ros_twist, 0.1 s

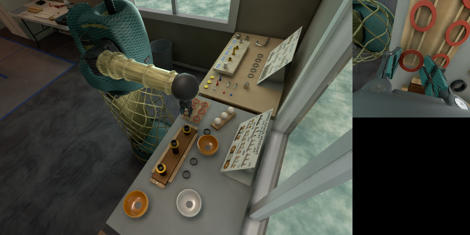R 437 20 59, 0 0 -100, 100 -6 0, 54. Base. Camera 828 -752 1144, -33 51 -80, 90 43 -10

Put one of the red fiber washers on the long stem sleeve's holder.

twist: {linear: {x: 0.030, y: -0.195, z: 0.205}, angular: {x: 0.00, y: 0.00, z: 0.00}}
gripper: {position: 0.044}
cmd_vel: {linear: {x: 0.000, y: 0.000}, angular: {z: 0.00}}
